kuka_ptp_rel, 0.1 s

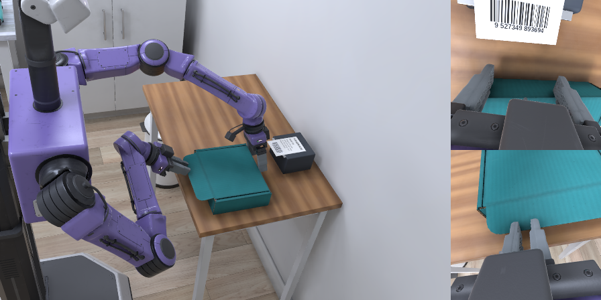R joints 41 14 99 121 -144 -131 125, 423 39 63, 82 1 -57, 1 -100 0, 16. L joints 98 7 57 49 -41 -66 52, 679 47 50, 20 -20 -96, -3 -98 20, 90. Torso joints 676. Base. Camera 94 -995 1151, 30 68 -67, 95 -29 13

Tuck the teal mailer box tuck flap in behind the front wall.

R: PTP_REL {A1 0.49, A2 0.21, A3 -0.99, A4 -0.32, A5 -1.01, A6 0.61, A7 0.44}
